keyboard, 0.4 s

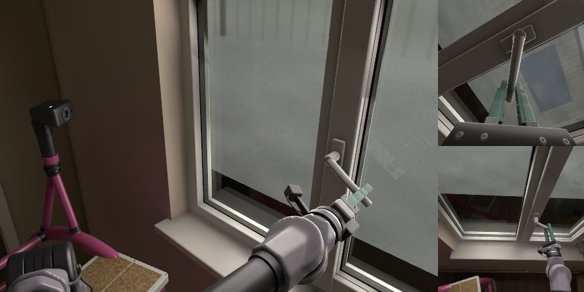R 291 391 619, 70 1 71, 39 -85 -36, 17. Camera 1755, 0 41 91, 100 1 0

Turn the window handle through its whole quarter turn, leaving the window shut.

> d7 r24 s6 k11 l11 x17
